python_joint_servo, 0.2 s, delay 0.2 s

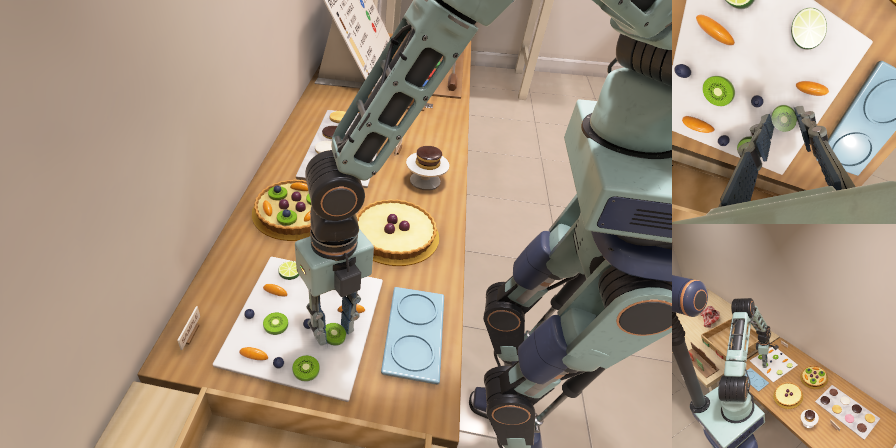R joints -43 55 -10 97 16 30 72, 445 291 33, 0 -1 -100, -76 -65 1, 37. Torso joints 427. Base. Camera 336 775 678, 16 -74 -65, -97 -22 1
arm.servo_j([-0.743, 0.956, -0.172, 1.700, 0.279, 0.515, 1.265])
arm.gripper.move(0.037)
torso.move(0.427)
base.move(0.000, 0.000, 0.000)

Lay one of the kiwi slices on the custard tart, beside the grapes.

arm.servo_j([-0.744, 0.892, -0.183, 1.739, 0.271, 0.540, 1.260])
arm.gripper.move(0.033)
